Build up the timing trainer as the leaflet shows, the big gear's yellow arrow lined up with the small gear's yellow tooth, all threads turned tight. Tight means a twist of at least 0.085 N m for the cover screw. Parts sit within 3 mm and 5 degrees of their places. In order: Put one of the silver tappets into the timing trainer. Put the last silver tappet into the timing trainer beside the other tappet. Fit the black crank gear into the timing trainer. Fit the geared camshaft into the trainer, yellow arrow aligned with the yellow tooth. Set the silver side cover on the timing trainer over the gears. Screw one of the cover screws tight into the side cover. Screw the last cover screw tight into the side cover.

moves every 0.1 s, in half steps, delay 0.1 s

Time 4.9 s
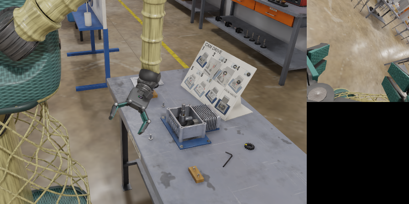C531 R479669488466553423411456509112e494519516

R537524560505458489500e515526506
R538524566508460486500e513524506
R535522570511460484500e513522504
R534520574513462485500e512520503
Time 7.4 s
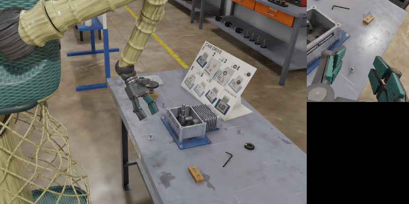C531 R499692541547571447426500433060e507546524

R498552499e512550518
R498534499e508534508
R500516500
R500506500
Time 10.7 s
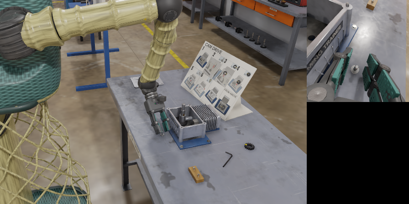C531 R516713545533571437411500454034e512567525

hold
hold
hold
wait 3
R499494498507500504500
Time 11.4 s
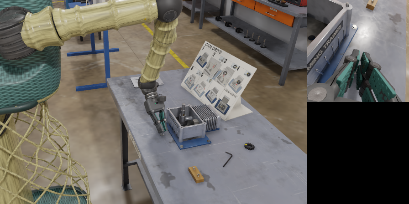C531 R516713545533571437411500454006e512567525

R496490491518500509500
R493488481531500517500e506466390
R489488474544500522500e501462353
R486492469553500527500e488442356
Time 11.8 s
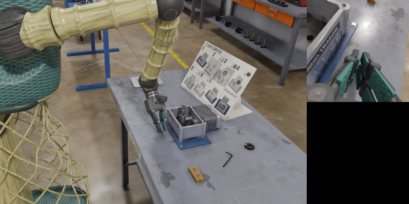C531 R515711543528580446411500454006e513562513

R484496467558500531500e476430377
R480500467560500531500e471436388
R479502469558500531500e473454397
R481506470552500529500e476486392
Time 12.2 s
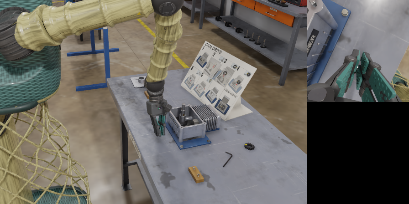C531 R512711537512597478411500454006e509550487

R487510473547500525500e478514384
R489514480538500519500e478544371
R490512485531500515500e472570355
R491512487524500511500e471570374
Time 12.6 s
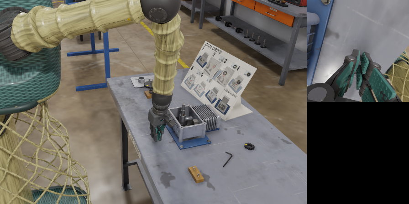C531 R508712531493599514411500454006e504552463

R496514491515500506500
R497512497507500504500
hold
hold
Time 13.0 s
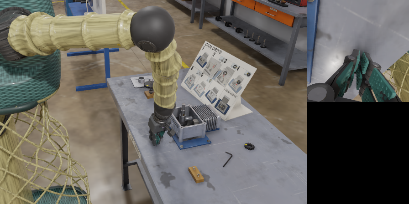C531 R507716529485595529411500454006e500563444

hold
R500500500500502500527
hold
R502500501500500500500
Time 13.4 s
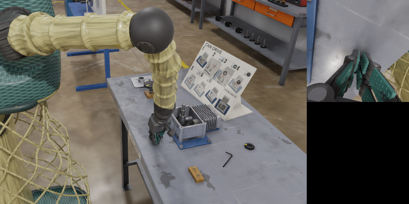C531 R507716529485595529411500454006e500563444

hold
hold
R497492503
R496484507
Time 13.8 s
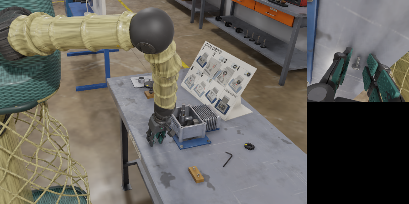C531 R507716529485595529411500454034e500563444

R491478516496500499500
R483476531493500496500
R481480538493500496500
R483486533493500496500
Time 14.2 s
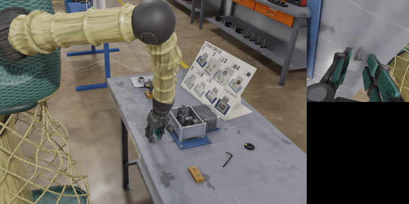C531 R506712531486595528411500454034e501557451

R488494520494500498500e511478549
R496498507e504496516
hold
hold
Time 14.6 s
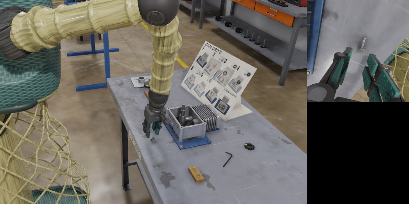C531 R503710537488597523411500455034e504551462

hold
hold
hold
R499500502
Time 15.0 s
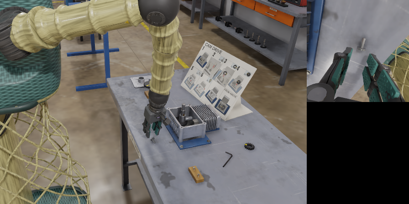C531 R503710537488597523411500454034e504551462

hold
hold
hold
hold
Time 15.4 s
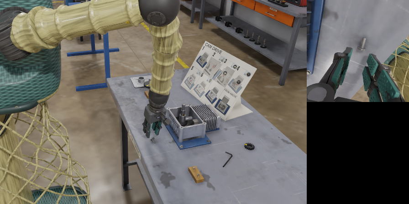C531 R503710537488597523411500454034e504551463

R500508500500494500500
R498516499500490500500
R498520499500492500500
R500520500
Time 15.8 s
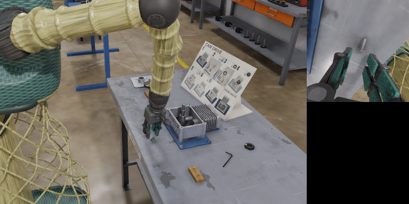C531 R502712537487596523413500451034e505553462

R500516500
R500510500
R500504500
hold
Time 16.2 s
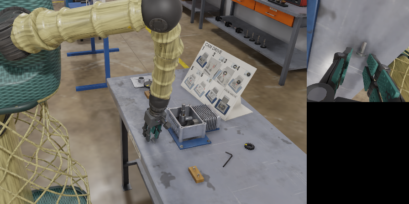C531 R503715537487596523414500450034e506556464

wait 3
R500500500
hold
hold
R500500500500500500466
hold
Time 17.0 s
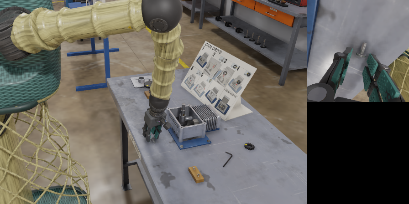C531 R503716537487596523414500450034e506556464

hold
hold
hold
hold
R500480500
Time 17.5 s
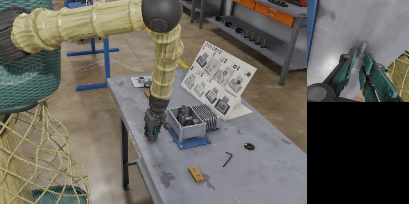C531 R503716537487596523414500450018e506556464

R502458501500496500500
R510432503499488498500e474468458
R519418505497478497500e471466455
R539418511493460496500e477474464
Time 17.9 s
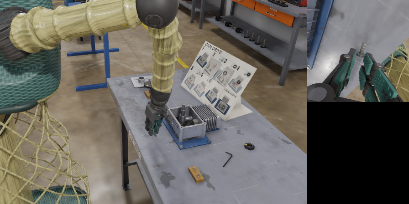C531 R504705537487597521417501445018e503551459

R553428517491444493500e488486484
R563448520490436491500e500494506
R567464519491432489500
R567478519493432488500
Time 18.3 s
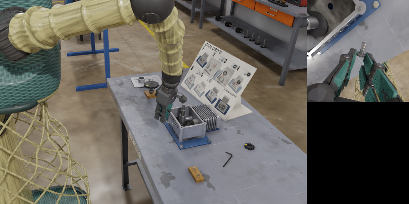C531 R516691540486599509447500415018e500547455

R567486519496432486500
R567494519498430485500e515512529
R566502518498432485500e514518523
R560508517499442487500e514520518
